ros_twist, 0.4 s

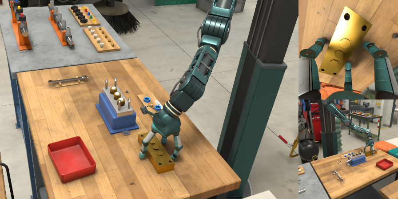R 374 448 21, -1 -3 -100, -96 -30 2, 95, tips 0 -75 155, 46 26 159, -35 20 158. Base. Camera 582 1321 807, -14 -82 -55, -99 10 9

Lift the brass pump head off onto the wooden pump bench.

twist: {linear: {x: 0.000, y: 0.001, z: -0.001}, angular: {x: 0.00, y: 0.00, z: 0.00}}
gripper: {position: 0.148}
thumb: {thumb_x: 0.000, thumb_y: -0.007, thumb_z: -0.003}
index: {index_x: 0.024, index_y: 0.013, index_z: -0.009}
middle: {middle_x: -0.052, middle_y: 0.031, middle_z: -0.024}
cmd_vel: {linear: {x: 0.000, y: 0.000}, angular: {z: 0.000}}
